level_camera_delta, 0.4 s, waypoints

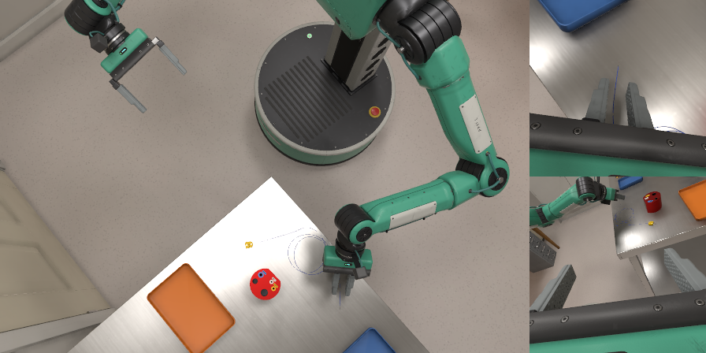R -224 991 393, 66 42 -62, -74 21 -64, 110. L 191 1238 -38, -6 70 -72, -100 1 9, 22. Camera 2121, 0 98 20, 100 0 0

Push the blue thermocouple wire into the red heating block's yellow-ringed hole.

R500500500500500500500 L501519498500498500491
